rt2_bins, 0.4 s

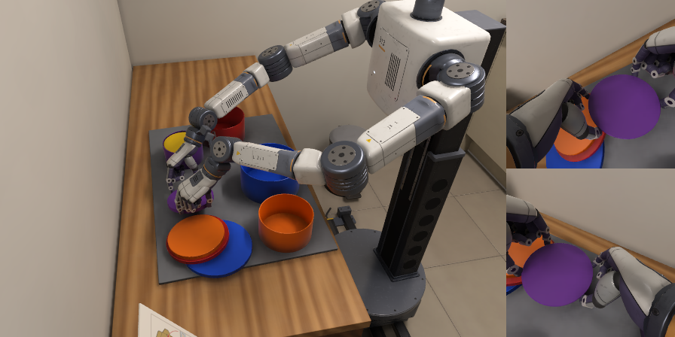R 733 -36 49, -7 48 -87, 99 14 0, 43, tips 10 7 124, 13 87 125, 6 44 74, -10 40 66, -21 39 59. L 717 86 76, 1 -5 -100, -99 -16 0, 45, tips 10 -6 124, 14 -87 125, 6 -44 74, -10 -40 66, -21 -39 59. Base. Camera 739 955 935, -17 -75 -64, -97 23 -1

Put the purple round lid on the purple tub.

0 128 128 129 128 128 128 182 128 126 129 128 129 128 128 128 126 128 129 126 128 129 126 128 128 129 128 128 128 177 127 128 128 128 127 128 128 128 125 128 128 125 129 127 125 128 128 128
